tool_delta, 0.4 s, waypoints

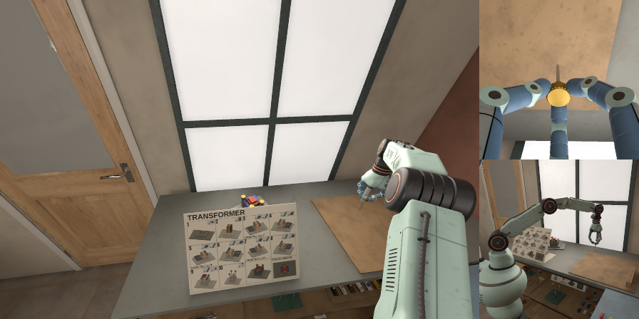R 576 541 524, 1 100 -1, -93 1 38, 19, tips 0 -18 146, 15 8 146, -15 8 146. Base. Camera 734, 0 53 84, 100 0 0

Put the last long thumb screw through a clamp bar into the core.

R519635496499501452486t500517492i481487488m520487487
